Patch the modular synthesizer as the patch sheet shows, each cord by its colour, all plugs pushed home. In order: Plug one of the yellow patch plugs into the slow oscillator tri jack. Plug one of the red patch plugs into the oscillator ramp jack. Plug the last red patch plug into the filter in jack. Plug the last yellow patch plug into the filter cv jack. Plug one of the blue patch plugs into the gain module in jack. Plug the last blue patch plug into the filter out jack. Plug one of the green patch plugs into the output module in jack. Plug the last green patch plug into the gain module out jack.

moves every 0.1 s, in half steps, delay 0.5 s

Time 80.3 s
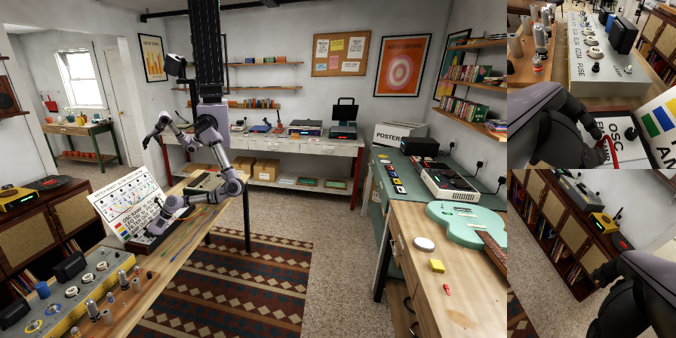C522 R320625669500600500401500489096t515488623i526605624m505606625r484606622l460602603e379638712 L358694513439573530520477595004t516469624i521443624m505456568r488458560l473461554e473641534

R448432542507510526500 L559470469498500500500
R448428546505512526500 L545460468492502500500r500500501l500500501
R454434544503510524500 L528452465484506499500
R452428546503510526500 L494446466474512499500
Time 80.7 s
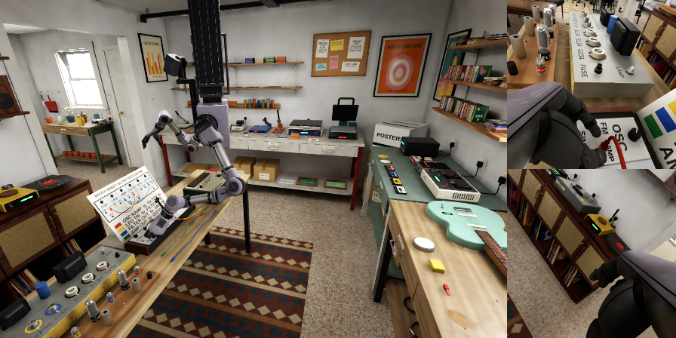C522 R318623671496600501401496491096t515488623i526605624m505606625r484606622l460602603e378637713 L361693512439573530520477595006t516469624i522440625m505456572r489460564l473462557e475639532

R452422548503510526500 L453442466462516498500
R452414554503510526500 L429436467454516496500
R455412558503510526500 L425430467450516490500
R457412556501510526500 L431428467451514484500
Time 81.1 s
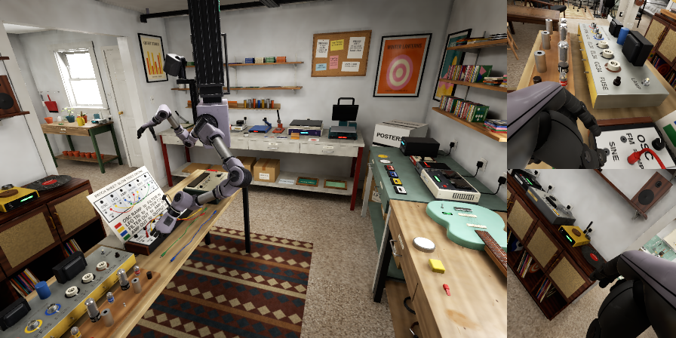C522 R307608680478597506402478498096t515488623i526605624m505606625r484606622l460602603e373628720 L373685505440575527521482596007t515469624i522438626m505456574r489460566l473462559e482617512

R459412556499510526500 L435430469451514482500
R463414558499510524500 L439430473453514478500
R468422553499508522500 L445430479457514472500
R474434545499506518500 L447428486459516468500
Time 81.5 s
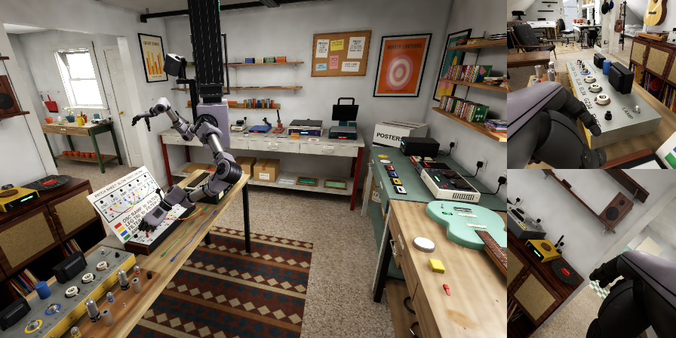C522 R296590691461591510408460504096t515488623i526605624m505606625r484606622l460602603e369618728 L362672497445583511532510594007t515469624i522438626m505456574r489460566l473462560e471604498

R482454533499504514500 L450430492463518466500
R489472520 L456432498466522464500
R496488508500502504500 L460432504468526463500
L464434508470528463500
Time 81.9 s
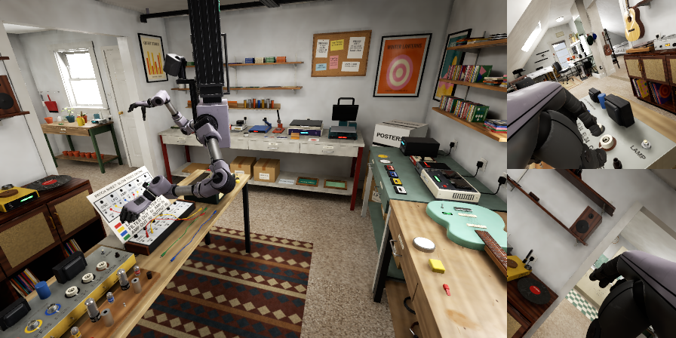C522 R286570704446583513418444511096t515488623i526605624m505606625r484606622l460602603e367607734 L349656489459590485546535582007t515469624i522438626m505456574r489460566l473462560e464617502

L467434513472530465500
L473444515477528469500
L481458513481524475500
L490474508489514485500
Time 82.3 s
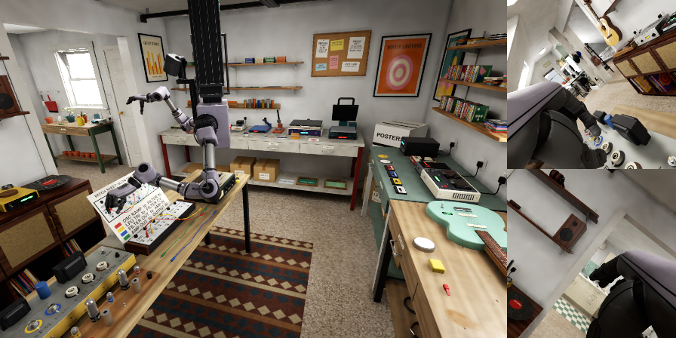C522 R283561710439578513423438513096t515488623i526605624m505606625r484606622l460602603e367602737 L339641487479591466568539562007t515469624i522438626m505456574r489460566l473462560e446633510

L496488502496506494500
hold
L500502500
hold
